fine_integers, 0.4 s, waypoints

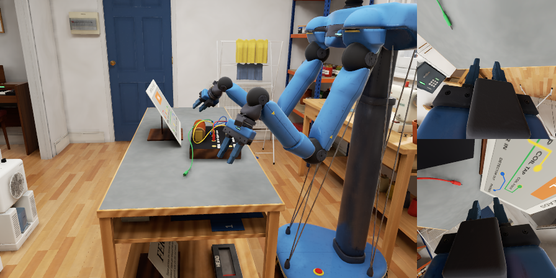R 660 -294 143, 61 -50 -62, 80 38 47, 32. L 550 359 112, 46 14 -88, -76 57 -31, 31. Base. Camera 622 1337 493, -1 -95 -31, -100 1 1
65990,-29360,14323,13852,17570,-258,3176,55047,35873,11177,-12630,23304,-1374,3149,0,0,0

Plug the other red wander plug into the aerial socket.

65042,-35033,8733,8911,21756,-3345,3176,55050,35866,11173,-12630,23304,-1361,3149,-1,5,2
